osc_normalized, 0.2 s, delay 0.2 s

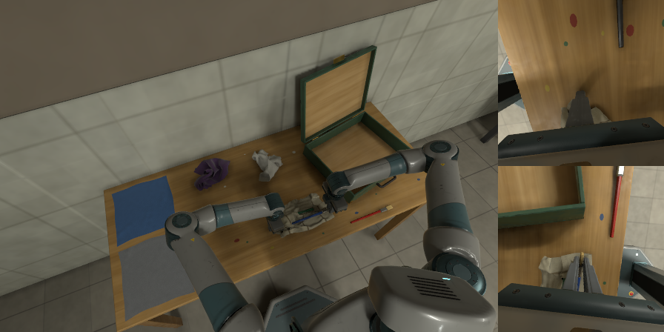R 468 -246 49, -1 -12 -99, -100 7 0, 11. L 497 33 13, 0 0 -100, 100 0 0, 0. Base. Camera 139 231 1168, 52 -16 -84, -36 -93 -4

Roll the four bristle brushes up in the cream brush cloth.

[-0.010, -0.070, 0.005, 0.000, 0.000, 0.000, 0.88, 0.000, 0.000, 0.000, 0.000, 0.000, 0.000, 1.00, 0.000, 0.000, 0.000]
